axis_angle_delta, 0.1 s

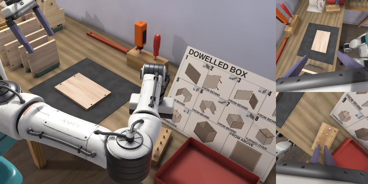R 370 -443 75, 0 0 -100, 40 -92 0, 18. L 453 111 216, 10 -43 -90, -97 -23 0, 128. Base. Camera -192 -743 812, 65 40 -65, 54 -84 1

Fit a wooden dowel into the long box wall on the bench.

right position: 0.1 0.0 -0.4
base: 0.0 0.0 0.0
